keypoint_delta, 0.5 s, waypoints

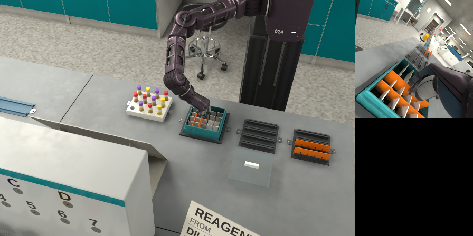R 94 1099 1087, 8 100 -3, 96 -9 -25, 0, tips 12 35 104, 20 45 105, 5 45 105, -8 36 47, -18 35 43. Base. Camera 1158, 0 72 70, 100 1 0

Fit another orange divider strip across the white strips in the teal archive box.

R501500501491500500505499496t500494500i500506500m500506500r500500500l500500500 B500500500
